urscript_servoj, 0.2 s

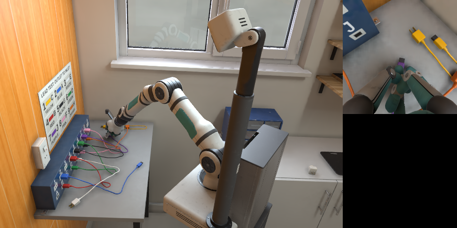R joints 9 52 82 -141 -9 -82, 831 -98 19, 63 0 -78, -62 -59 -51, 22, tips 0 24 107, -23 9 81, 14 19 147, 4 -8 128, -23 -8 147. Torso joints 672. Base. Camera -285 824 944, 51 -71 -48, -80 -60 5
servoj([0.1601, 0.9010, 1.4367, -2.4625, -0.1610, -1.4319])
rq_move(220)
set_thumb([0.000, 0.024, 0.107])
set_index([-0.023, 0.009, 0.081])
set_middle([0.014, 0.019, 0.147])
set_ring([0.004, -0.008, 0.128])
set_little([-0.023, -0.008, 0.147])
set_torso([0.672])
set_base([0.000, 0.000, 0.0000])

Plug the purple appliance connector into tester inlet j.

servoj([0.1618, 0.9028, 1.4356, -2.4399, -0.1656, -1.4626])
rq_move(222)
set_thumb([0.000, 0.028, 0.100])
set_index([-0.020, 0.007, 0.094])
set_middle([0.007, 0.010, 0.147])
set_ring([0.008, -0.012, 0.122])
set_little([-0.012, -0.003, 0.147])
set_base([0.000, 0.000, -0.0002])
